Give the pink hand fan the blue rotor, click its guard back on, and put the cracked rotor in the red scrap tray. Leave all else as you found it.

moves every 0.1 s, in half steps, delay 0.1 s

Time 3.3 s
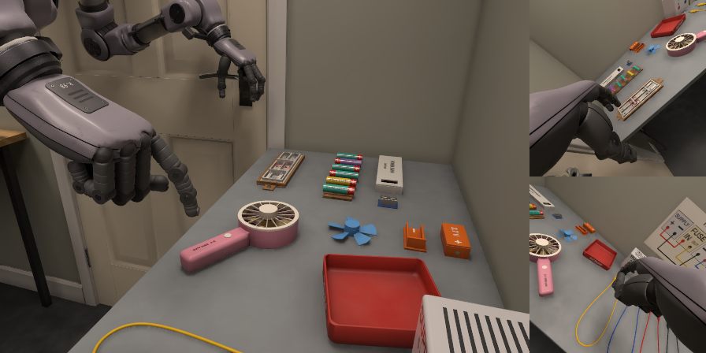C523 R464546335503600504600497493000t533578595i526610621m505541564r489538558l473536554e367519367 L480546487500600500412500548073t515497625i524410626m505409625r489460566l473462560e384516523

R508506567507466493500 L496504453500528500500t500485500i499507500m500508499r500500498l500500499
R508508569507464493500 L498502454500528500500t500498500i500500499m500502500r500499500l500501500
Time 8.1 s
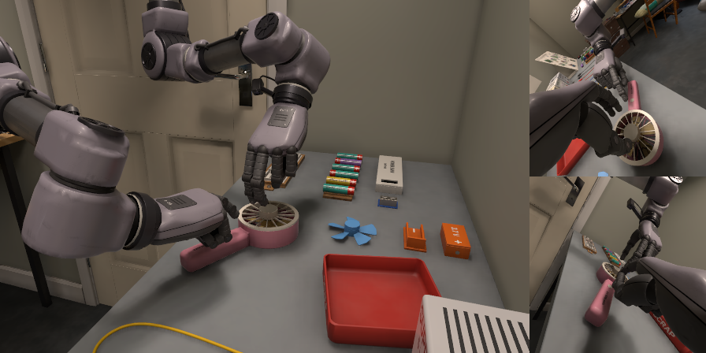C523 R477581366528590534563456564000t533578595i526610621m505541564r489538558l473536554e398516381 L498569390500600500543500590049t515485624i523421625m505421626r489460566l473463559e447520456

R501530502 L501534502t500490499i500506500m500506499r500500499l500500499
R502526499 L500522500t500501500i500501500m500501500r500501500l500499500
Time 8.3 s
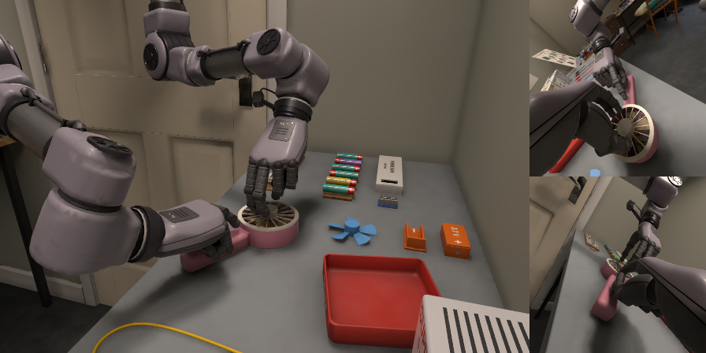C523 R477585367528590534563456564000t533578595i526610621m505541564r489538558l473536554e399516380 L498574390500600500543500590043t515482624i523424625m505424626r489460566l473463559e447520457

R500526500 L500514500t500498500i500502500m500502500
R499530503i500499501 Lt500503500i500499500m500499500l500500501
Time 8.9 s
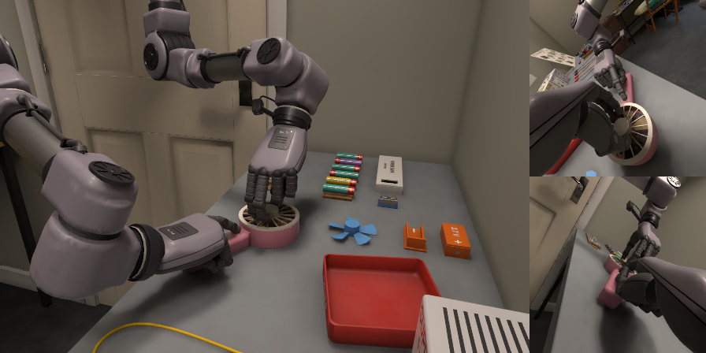C523 R477588366529589536562454564000t533587583i527617618m505541564r489538558l473536554e400515376 L498575389500600500543500590039t516480624i523427625m505426625r489460566l473462560e447520456

Rt499489514i499489505 Lm500498501
Rt499487515i499488505 Lt499500501i500499501m500501501
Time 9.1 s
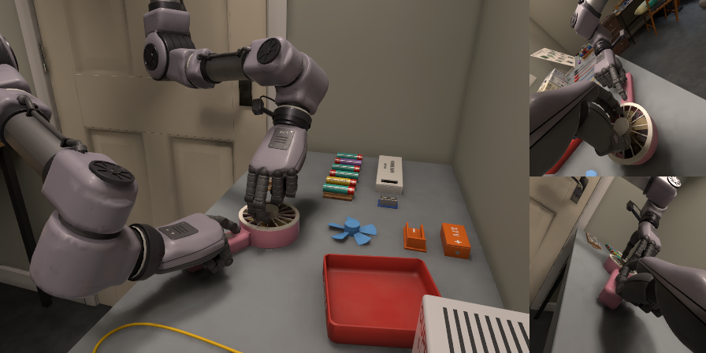C523 R477588366529589536562454564000t533587583i527617618m505541564r489538558l473536554e400515376 L498575389500600500543500590040t516480624i523426625m505425625r489460566l473462560e447520456

Rt498486516i499487505 L500506504t499496500i500504500m500504500
Rt498485517i499489504 L500502504m500505500
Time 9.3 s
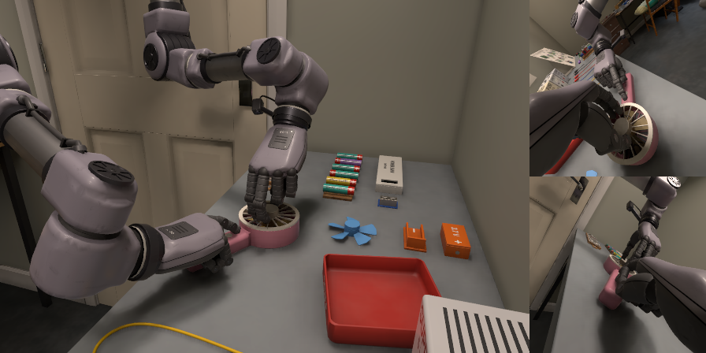C523 R477588366529589536562454564000t533586584i527616619m505541564r489538558l473536554e400515376 L498575389500600500543500590039t516480625i523427625m505426626r489460566l473462560e447520456

Rt498484518i499488505 L500500506t499495500i499505500m500505500
Rt498483519 Lt500495500i500505500m500505500
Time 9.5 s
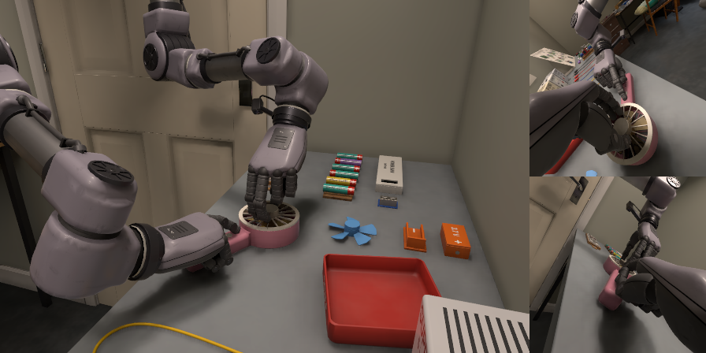C523 R477587366529588536562454564000t532585585i527615619m505541564r489538558l473536554e400515377 L498575390500600500543500590035t515479625i523430625m505430625r489460566l473462560e447520456

Rt498481520i499487505 Lt500495500i500505500m500505500
Rt497480521i499486505 Lt500499500i500505500m500505500
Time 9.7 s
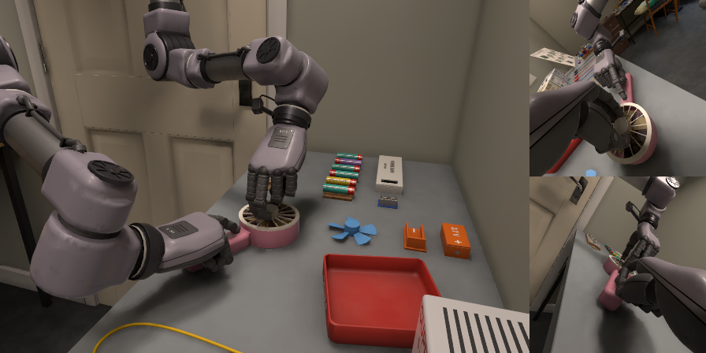C523 R477587366529588536562453563000t533585586i527614620m505541564r489538558l473536554e400515377 L498575390500600500543500590031t515478625i522433625m505432625r489460566l473462560e447520457

Rt497479522 Li500505500m500505500
Rt496476523i499486505 Li500501500m500505500
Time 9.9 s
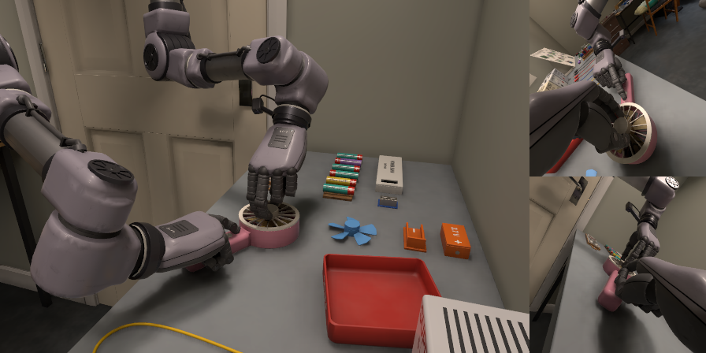C523 R477587366529588537562453563000t532584587i527613620m505541564r489538558l473536554e400515377 L498575390500600500543500590029t515478625i522435626m505435626r489460566l473462560e447520457

Rt496477522 Lt500497500i500501500m500501500
Rt496476522i499486504 Lt502478494i499509497m500508496r500500499l500500498
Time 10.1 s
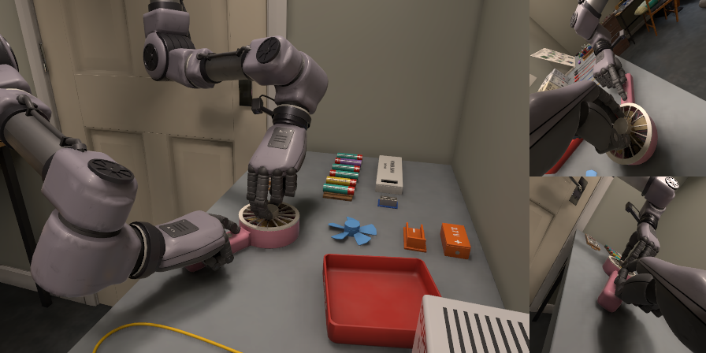C523 R478587366529588537562453563000t532583588i527612621m505541564r489538558l473536554e400515377 L498575390500600500543500590029t515479625i522435626m505436626r489460566l473462560e447520457

Rt496476523 Lt504461485i499518493m500516492r500500497
Rt496475522 Lt506451476i498525489m500522488l500500497
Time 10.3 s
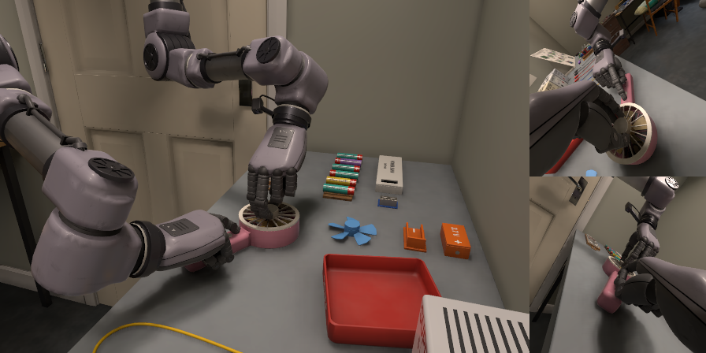C523 R478587366529588537562453563000t532582589i527611621m505541564r489538558l473536554e400515377 L498575390500600500543500590025t515476624i522436625m505436625r489460565l473462558e447520457

Ri499487504 L503494501t506454477r500500497
Ri499487504 L502488499t507454477i498525490m500523488r500500497l500500498
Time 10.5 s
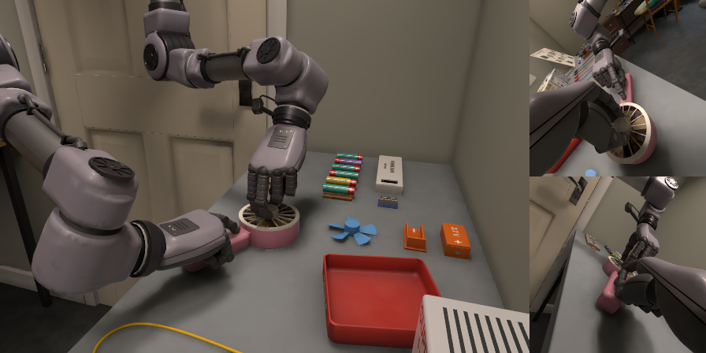C523 R478587366529588537562453563000t533582589i526610621m505541564r489538558l473536554e400515377 L498575390500600500543500590024t514475624i522437625m505436625r489460563l473462557e447521457

R499534503i499487504 L502482499t507454477l500500498
L502476499500500500500r500500497l500500498
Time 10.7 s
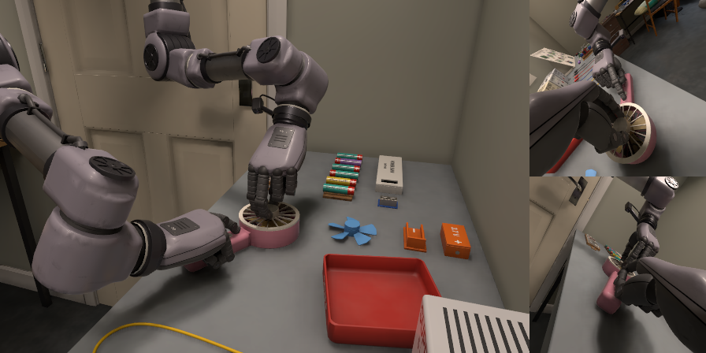C523 R478586366529588537562453563000t532581589i526610621m505541564r489538558l473536554e400515377 L498574390500600500543500590023t514474624i522437625m505436625r489460561l473462556e447521457

Rt495476521 L501476502t506457479i498524490m500522488r500500497l500500498
L501480502t505464485i498520492m500519491l500499498
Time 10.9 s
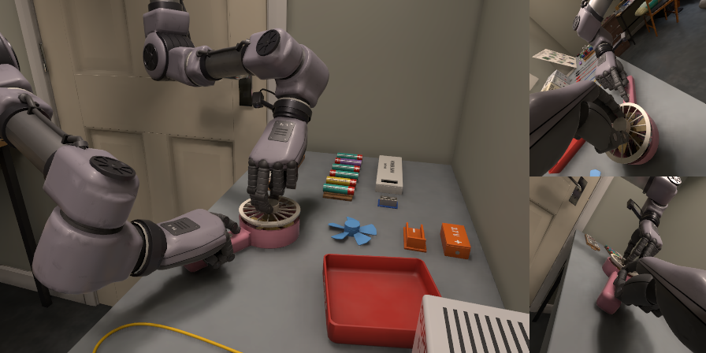C523 R478586366529588537562453563000t532581589i526610621m505541564r489538558l473536554e400515377 L498571390500600500543500590023t514474624i522437625m505436625r489460559l473462555e447520456

Rt495477521 L501480502t505466487i499518493m500518492r500499497l500499498
Rt495477521 L501480502l500499498
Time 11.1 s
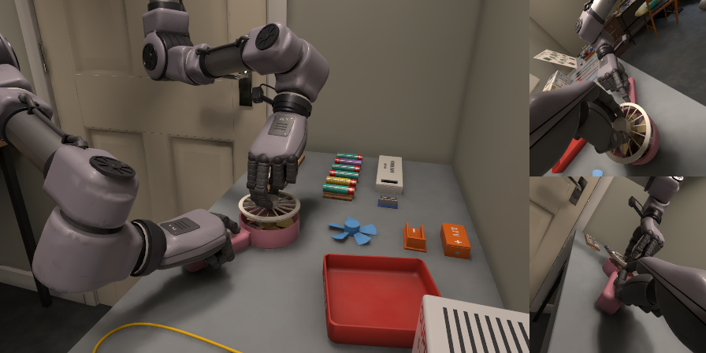C523 R478586366529588537562453563000t532581589i526610621m505541564r489538558l473536554e400515377 L498569390500600500543500590024t514475624i522436625m505436625r488459558l473462553e446520456

Ll500499498
L503496501r500499499
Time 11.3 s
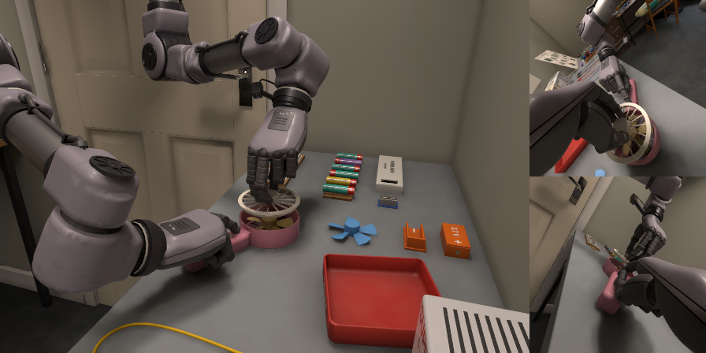C523 R478586366529588537562453563000t532581589i526610621m505541564r489538558l473536554e400515377 L498567390500600500543500590024t515475624i522436625m505436625r488459557l473461552e446520456

Rt495477520
hold
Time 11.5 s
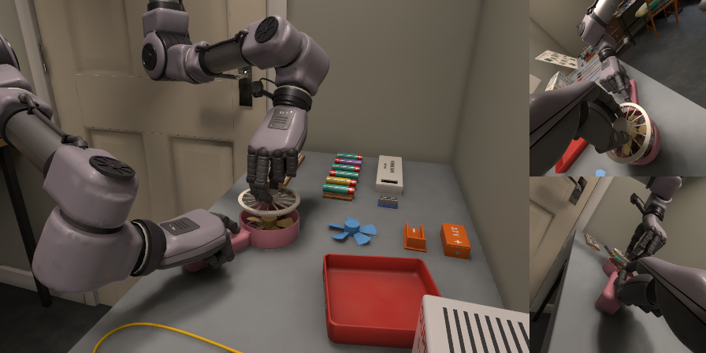C523 R478586367529588537562453563000t532581588i526610621m505541564r489538558l473536554e400515377 L498567390500600500543500590024t515475624i522436625m505436625r488457556l472460551e446520456

Ri499487503 Lr500499499l500499499
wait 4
R498532501 L508500514t504469489i499517494m500516493
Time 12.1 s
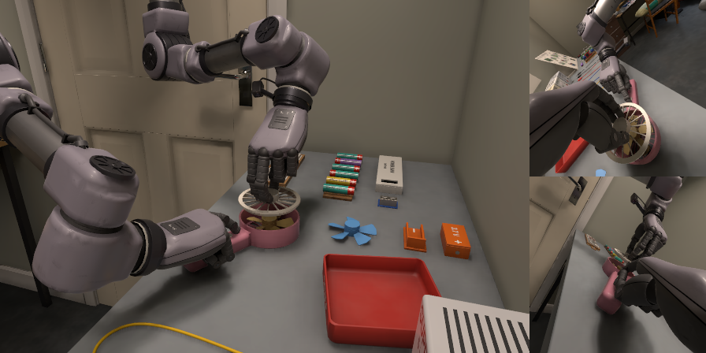C523 R478586366529588536562454563000t532581588i526610621m505541564r489538558l473536554e400515377 L498567390500600500543500590024t515475624i522436625m505436625r488457555l472460551e447520456

R498530501i499487504 L516500530500498500500t503471490i499516494m500515493
R498526501 L527500556t503473491i499515495m500514494
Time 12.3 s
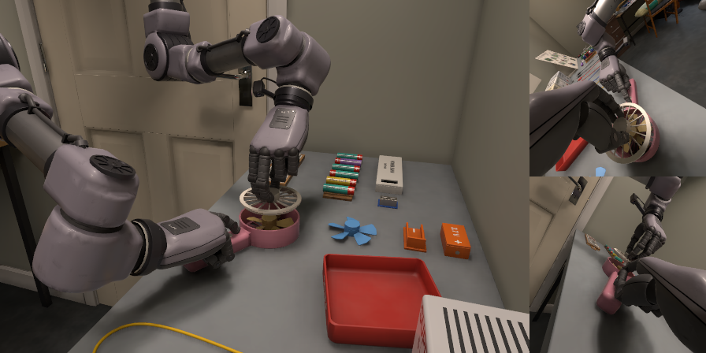C523 R478586367529589536562454563000t532580589i526609621m505541564r489538558l473536554e400515378 L500567393500600500543500590024t515475624i522436625m505436625r488457555l472460551e448521459

R498524501 L537502576500498500500t503474492i499514495m500513494
R498522501i499489503 L543502593500496500500t503475492
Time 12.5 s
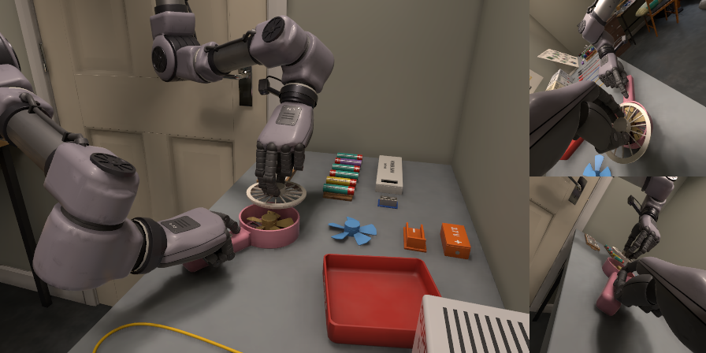C523 R478586367529589536562454563000t532579590i526608622m505541564r489538558l473536554e400515378 L504567401500600500542500591024t515475624i522436625m505436625r488457555l472460551e452522468

R497520499t496480518i499490503 L544506594i499513496m500512495
R497520499t496481517 L538526578500498500500t503476493
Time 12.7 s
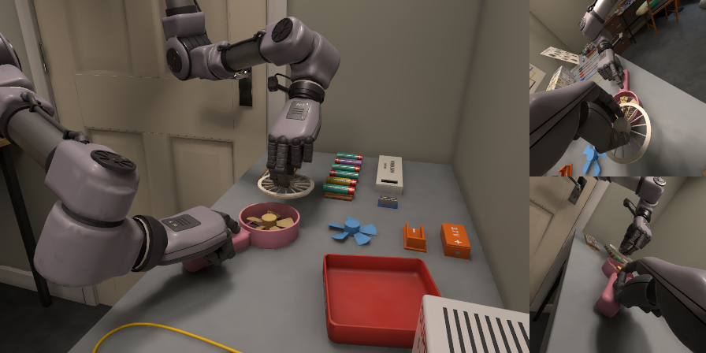C523 R478586367529589536562454563000t532578592i526606622m505541564r489538558l473536554e399515379 L508568411500600500541500591024t515476624i522437625m505436625r488457555l472460551e457521480

R497518497i499492502 L527548554
Ri499494502 L512558525
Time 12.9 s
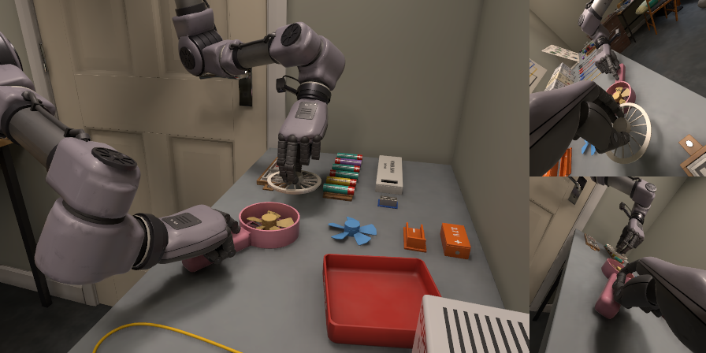C523 R478585367529589535563455563000t532576593i526605623m505541564r489538558l473536554e399516379 L511573417500600500540500591025t515476624i522436625m505436625r488457555l472460551e460519486

Rt497483515 L503552507
Ri500496501 L499538498t503473491i499514495m500513494
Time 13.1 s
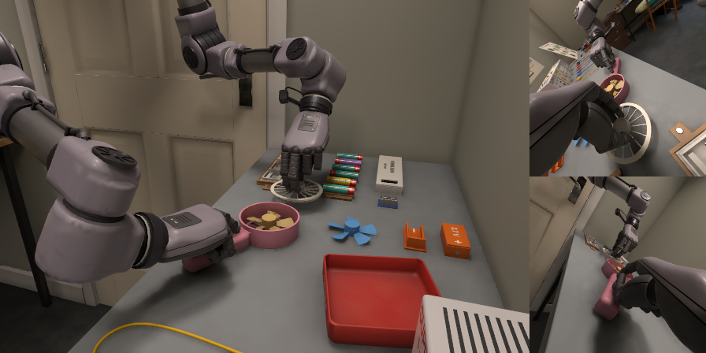C523 R478585367529589535563455563000t532576593i526605623m505541564r489538558l473536554e399516379 L512579419500600500540500591025t515476624i522436625m505436625r488457555l472460551e461519486

Rt498486514i500495501 L499524498t503475493i499513496m500512495
Rt498485514i500496501 L499512498t502477493i499512496m500511495
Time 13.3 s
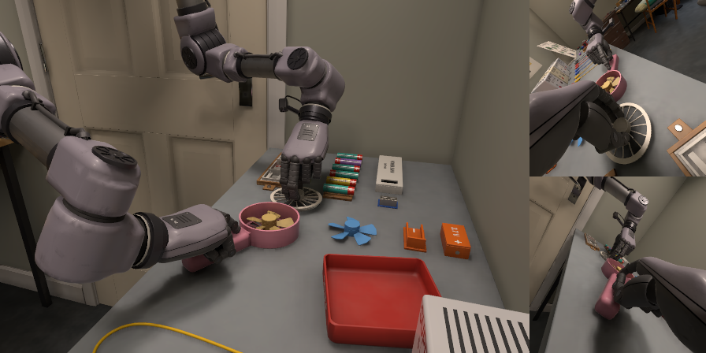C523 R478585367529589535563455564000t532576593i526605623m505541564r489538558l473536554e399516379 L512581419500600500540500591025t515476624i522436625m505436625r488457555l472460551e460519485

Ri500497501
Rt498486513i500498501
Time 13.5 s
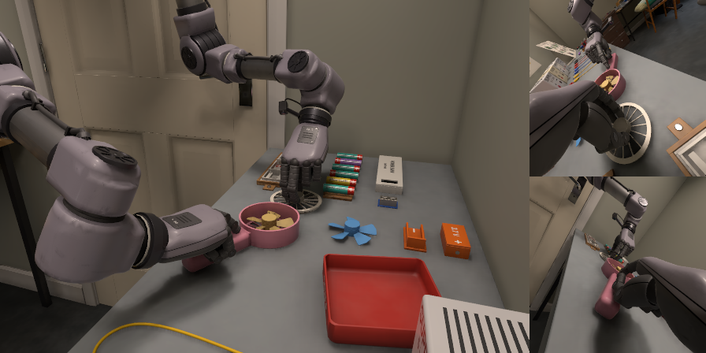C523 R478585367528589535563455564000t532577592i526607623m505541564r489538558l473536554e399515379 L512582418500600500541500591025t515476624i522437625m505436625r488457555l472460551e460519485

Ri500499501
Rt498487513i500499500
Rt499488513
Rt499488513
Rt499489512i500499500 L497502499
Rt499490511i500500501
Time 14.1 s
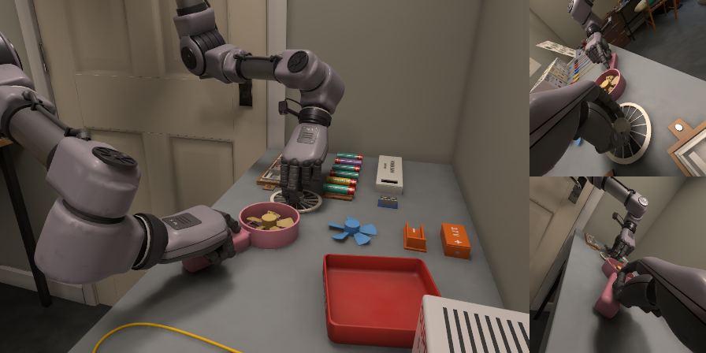C523 R478586367528589535563455564000t532578592i526608622m505541564r489538558l473536554e399515379 L512582418500600500540500591025t515476624i522437625m505436625r488457555l472460551e460520485

Ri500501500
hold
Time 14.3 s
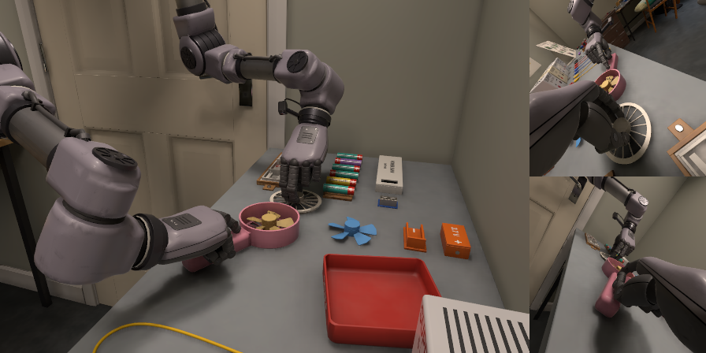C523 R478586367528589535563455564000t532579592i526609622m505541564r489538558l473536554e399515379 L512582418500600500540500591025t515476624i522437625m505436625r488457555l472460551e460520485

Lt502475493i499513496
Rt499489511 Lt501487497i499507498m500506498
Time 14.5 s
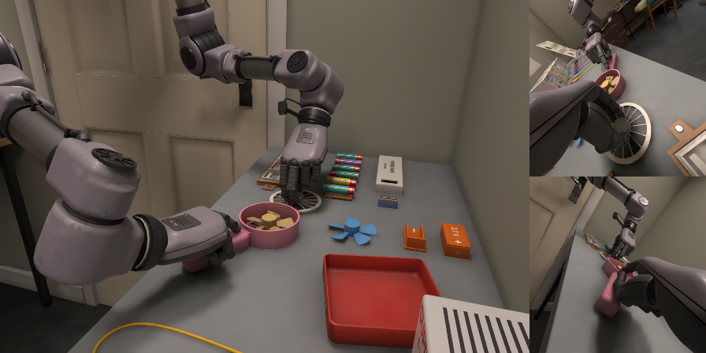C523 R478586367528589535563455564000t532579592i526610622m505541564r489538558l473536554e399515379 L512582418500600500540500591025t515476624i522437625m505436625r488457555l472460551e460520485

L500500500t501500500i500501500m500501500
Lt500501500i500499500m500499500
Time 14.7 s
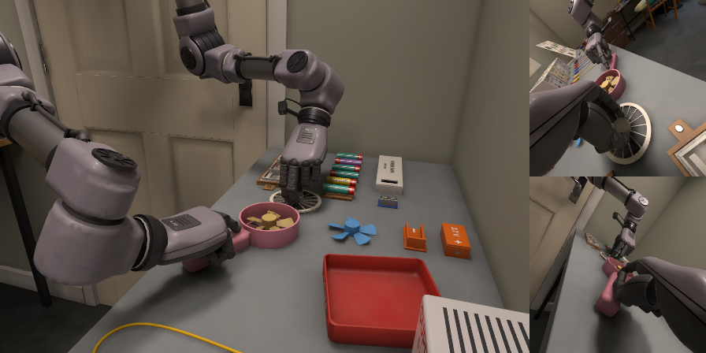C523 R478586367528589535563455564000t532579591i526610622m505541564r489538558l473536554e399515379 L512582418500600500540500591026t515477625i522436625m505436625r488457555l472460551e460520485

Rt499490511 Li500499500
Lt500500499i500499500m500499500
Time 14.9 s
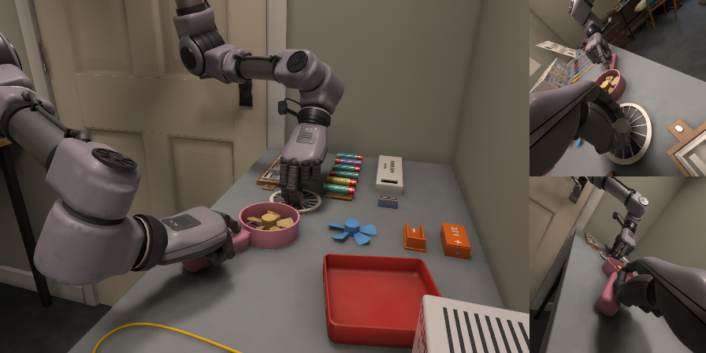C523 R478586367528589535563455564000t532579591i526610622m505541564r489538558l473536554e399515379 L512582418500600500540500591029t515478625i522435626m505435625r488457555l472460551e460520485

L500498500i500499500m500499500
L501490502t500504500i501494500m500494500r500500501
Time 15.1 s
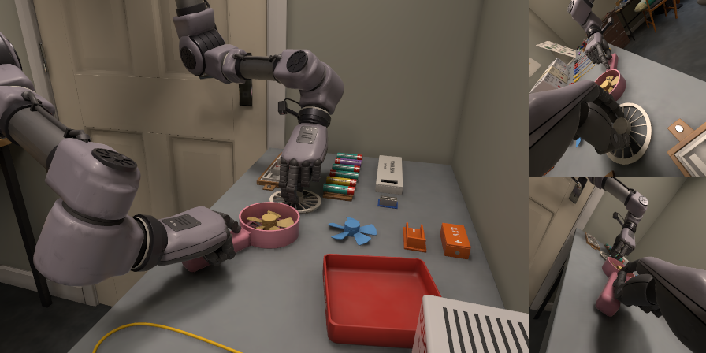C523 R478586367528589535563455564000t532580591i526610622m505541564r489538558l473536554e399515379 L512582418500600500540500591029t515479624i522435626m505435625r488457555l472460551e460520485

Ri500500499 L501480502t500507500i501489499m500490499r500502505l500501504
Rt500490511 L496462491t500509500i501488500m500488500r500501505l501503505
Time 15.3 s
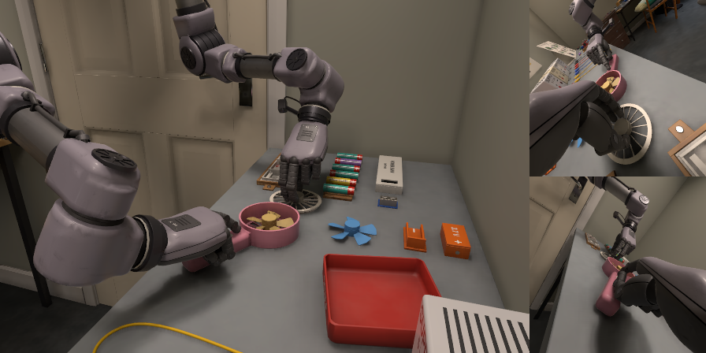C523 R478586367528589535563455564000t532580591i526610621m505541564r489538558l473536554e399515379 L512579418500600500540500591037t515481624i523430625m505430625r488457557l472460551e460519486

L488444475t500505500r500501505l501502506
Ri500498501 L476446449t500501500r500501505l500501505
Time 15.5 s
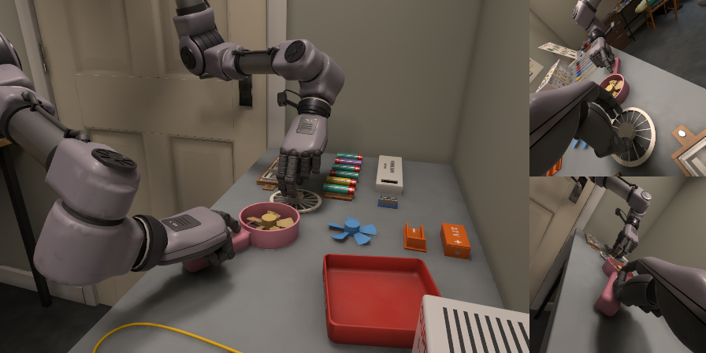C523 R478586366528589535563455564000t532580591i527610620m505541564r489538558l473536554e399515379 L511573416500600500540500591049t515486624i523423625m505423625r488458560l473462555e459520484

Ri500498501 L464472422500502500500r500501505l500500504
Rt499489511 L456490406500504500500t500498500r500501504
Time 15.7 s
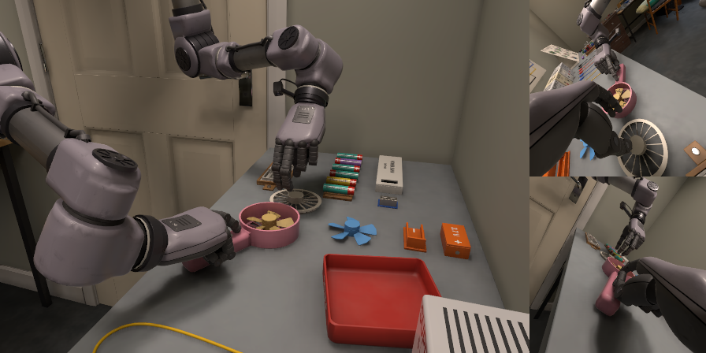C523 R478586366528589535562455564000t533580591i526610621m505541564r489538558l473536554e400515379 L507570408500600500541500591050t515486624i523422626m505422625r489459564l473462558e455521476

Rt499490510 L456498406501504502500
L463500424
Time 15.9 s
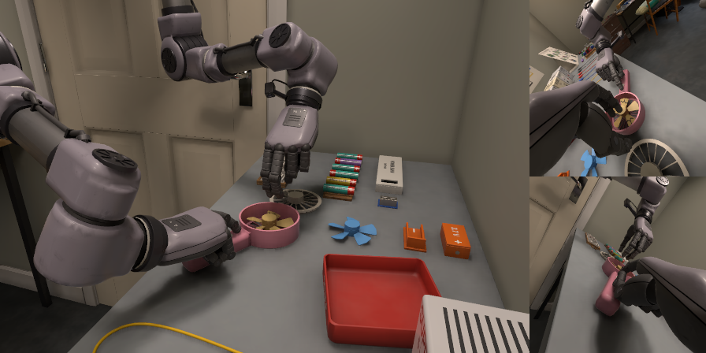C523 R478586366528589535563455564000t533580591i526610621m505541564r489538558l473536554e400515379 L502570397500600500542500591049t515485624i523422626m505422625r489460565l473462559e450521464

Ri500498501 L477500451500502500500
L488500475
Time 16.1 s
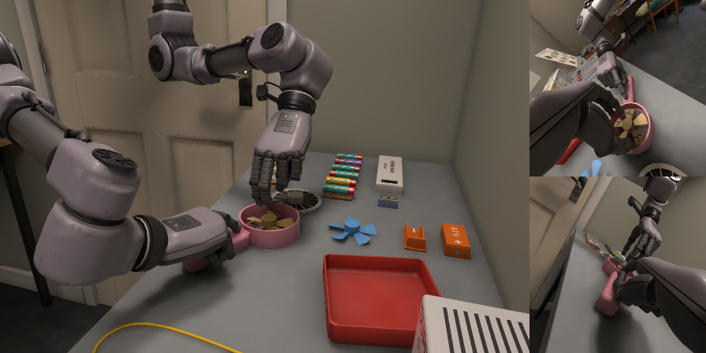C523 R478586366528589535563455564000t532580591i526610621m505541564r489538558l473536554e400515379 L499570391500600500543500590048t515485624i523422626m505422625r489460565l473462559e448521458

hold
Ri500499501
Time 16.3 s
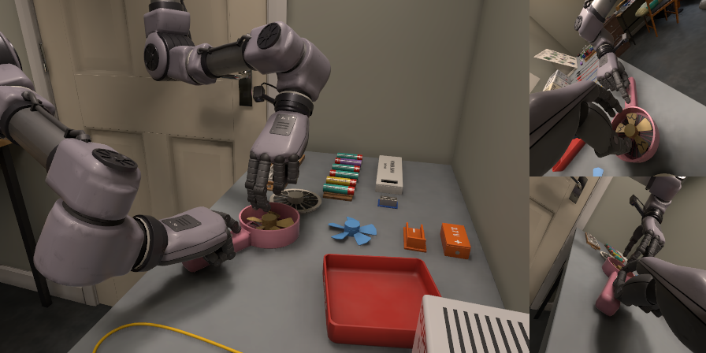C523 R478586366528589535563455564000t532580591i526610621m505541564r489538558l473536554e400515379 L499569390500600500543500590048t515485624i523422626m505422625r489460566l473462559e447520456

hold
hold
hold
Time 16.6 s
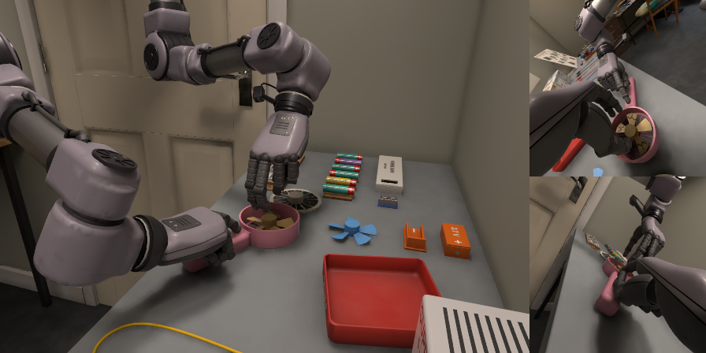C523 R478586366528589535562455564000t532580591i526610622m505541564r489538558l473536554e400515379 L499569390500600500543500590048t515485624i523422626m505422625r489460566l473462559e447520456

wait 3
L501510502t500497500i500504500m500504500
L501520502t500495500i499506500m500505500
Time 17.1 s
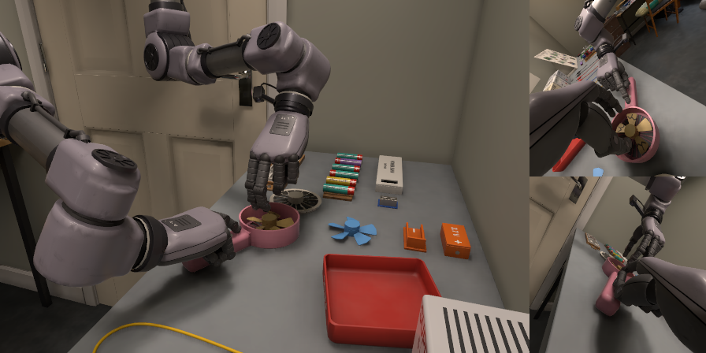C523 R478586366528589535562455564000t532580591i526610622m505541564r489538558l473536554e400515379 L499570390500600500543500590048t515485624i523422626m505422625r489460566l473462559e447520457

L499532503m500505500
Rt499489511 L500540500t500496500i499506500m500505500
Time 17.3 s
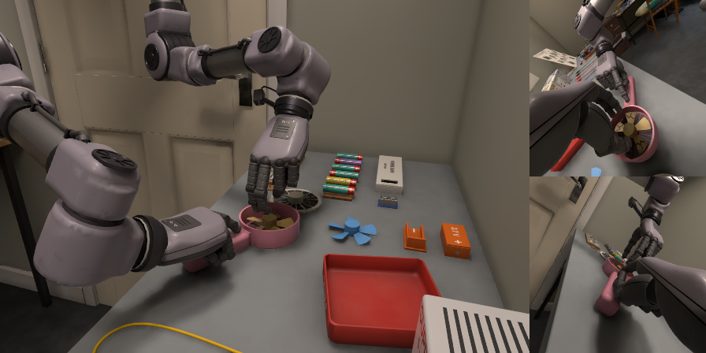C523 R478586366528589535562455564000t532580591i526610622m505541564r489538558l473536554e400515379 L499572390500600500543500590041t515482624i523426626m505425625r489460566l473462559e447521457

L500536500t500496500i499506500m500505500
L500524500i499506500m500505500
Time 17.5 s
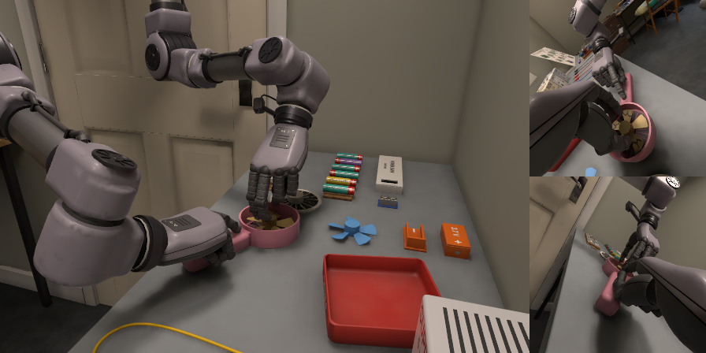C523 R478586366528589535562455564000t532580591i526610622m505541564r489538558l473536554e399515379 L499577390500600500543500590036t515480624i523429626m505428625r489460566l473462559e448521457

L499512503t500496500i499506500m500505500
Lt500496500i499506500m500505500
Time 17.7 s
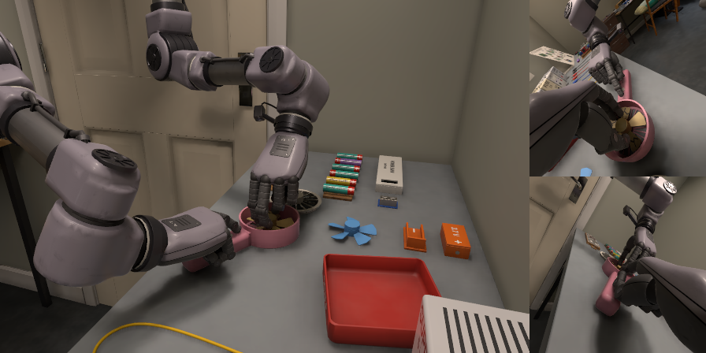C523 R478586366528589535562455564000t532580591i526610622m505541564r489538558l473536554e399515379 L499579390500600500543500590031t515477624i522433626m505431625r489460566l473462559e448521457

Lt500496500i499506500m500505500
Ri500498500 L500500500t500496500i500502499m500505500
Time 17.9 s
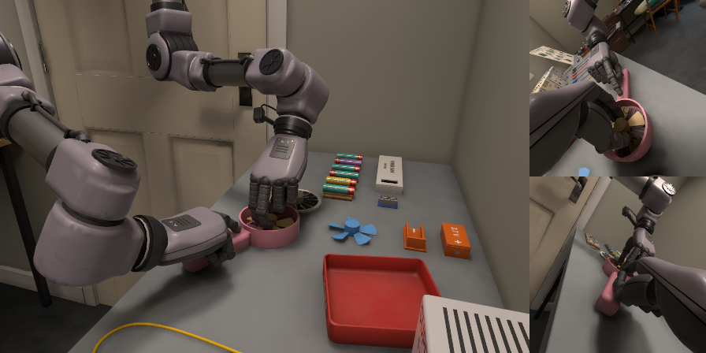C523 R478586366528589535562455564000t532580591i526610622m505541564r489538558l473536554e399515379 L499579390500600500543500590026t515475624i522436626m505434625r489460566l473462559e448521457

Lt500496500i500501499m500505500
Lt500498500m500501500
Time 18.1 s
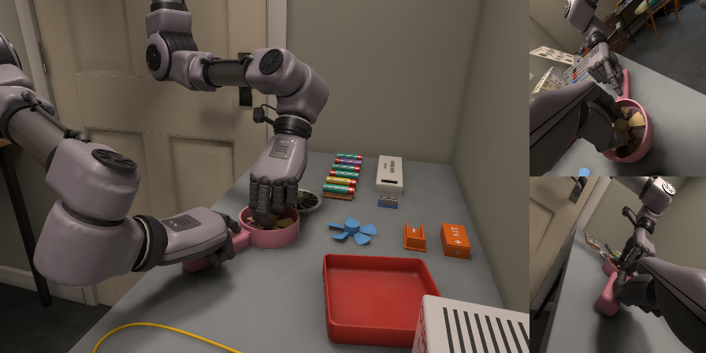C523 R478586366528589535562455564000t532580591i526610621m505541564r489538558l473536554e400515379 L499579390500600500543500590022t515474624i522436626m505437626r489460566l473462559e448521457

Lt501490497i499509498m500505497r500500499l500500499
Rt499489512 Lt502481494i499514496m500509495r500500497l500500497
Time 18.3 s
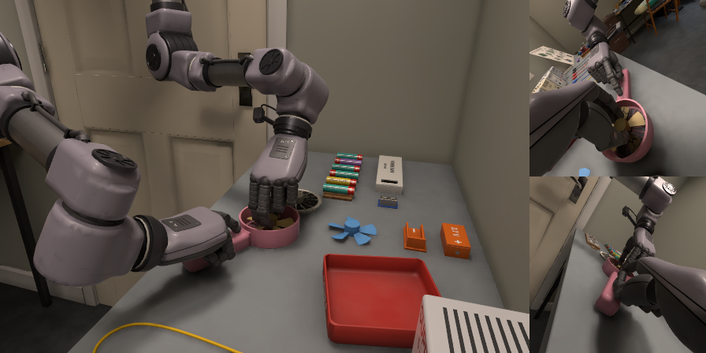C523 R478586366528589535563455564000t532580591i526610621m505541564r489538558l473536554e400515379 L499579390500600500543500590022t515473625i522436625m505437626r489460565l473462559e448521457

Lt502479493i499514496m500511495
Ri500498501 Lr500500497
